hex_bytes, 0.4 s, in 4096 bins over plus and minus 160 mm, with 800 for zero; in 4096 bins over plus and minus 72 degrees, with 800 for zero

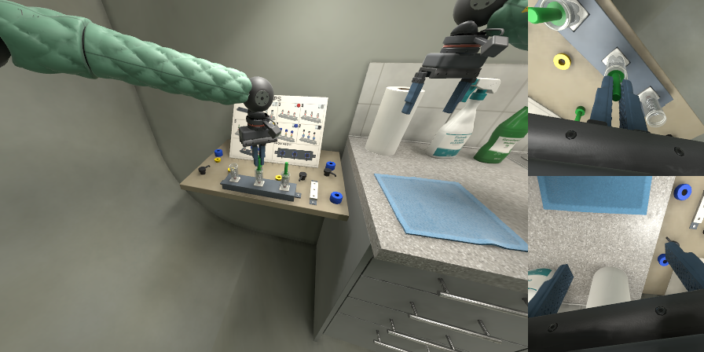R 439 127 487, 0 100 0, -100 0 -8, 110. L -18 306 514, 0 100 0, -94 0 -35, 10. Camera 428, 0 58 81, 100 0 0

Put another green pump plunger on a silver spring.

8008008008008008000007FA7FF802800800800F05
